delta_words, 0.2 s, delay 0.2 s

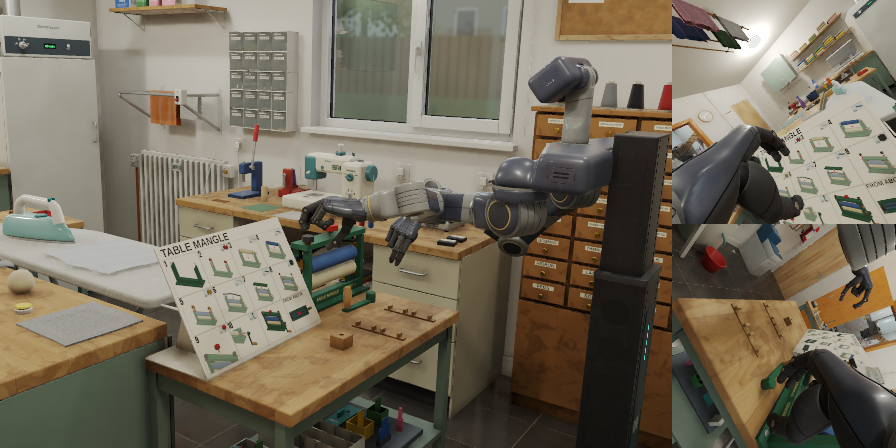R 192 532 1905, -39 92 -1, -27 -12 -95, 40, tips 15 19 124, 24 74 125, 6 75 125, -10 41 66, -22 39 59. L -31 364 1485, -56 81 17, 78 58 -23, 54, tips 15 -12 124, 24 -81 125, 6 -81 125, -9 -40 66, -22 -39 59. Base. Camera 644, 1 22 98, 100 -3 0

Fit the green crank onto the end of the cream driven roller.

R left 37 down 23 near 36 tipaway 4 ccw 16 tipright 4 open 1t500500500m500499500r500500500l500500499 L right 0 tipaway 0 open 1t500500500i500500500m500500500r500500500l500500500 B500500500
